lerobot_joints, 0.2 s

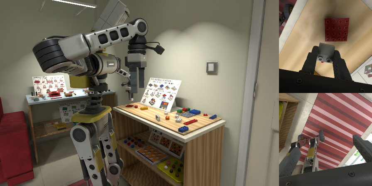R joints 107 75 -83 117 -75 108 -136, 350 -330 351, 0 0 -100, 0 -100 0, 110. L joints 84 135 -115 109 85 -61 135, 68 571 99, 0 -1 -100, 32 95 -1, 30. Torso joints 481. Base. Camera 489 -930 442, -22 96 -18, 98 22 -2
{"right_j1.pos": 106.5, "right_j2.pos": 75.2, "right_j3.pos": -83.2, "right_j4.pos": 116.5, "right_j5.pos": -75.5, "right_j6.pos": 108.3, "right_j7.pos": -136.0, "right_grip.pos": 100, "left_j1.pos": 83.7, "left_j2.pos": 135.4, "left_j3.pos": -114.6, "left_j4.pos": 109.0, "left_j5.pos": 84.9, "left_j6.pos": -61.3, "left_j7.pos": 135.4, "left_grip.pos": 28, "t1.pos": 481.1, "forward.pos": 0.0, "left.pos": 0.0, "turn_left.pos": 0.0}

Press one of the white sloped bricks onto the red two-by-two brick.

{"right_j1.pos": 106.5, "right_j2.pos": 75.2, "right_j3.pos": -83.2, "right_j4.pos": 116.5, "right_j5.pos": -75.5, "right_j6.pos": 108.3, "right_j7.pos": -136.0, "right_grip.pos": 100, "left_j1.pos": 83.6, "left_j2.pos": 135.5, "left_j3.pos": -114.6, "left_j4.pos": 109.2, "left_j5.pos": 84.5, "left_j6.pos": -61.0, "left_j7.pos": 135.6, "left_grip.pos": 0, "t1.pos": 481.1, "forward.pos": 0.1, "left.pos": 0.0, "turn_left.pos": 0.0}
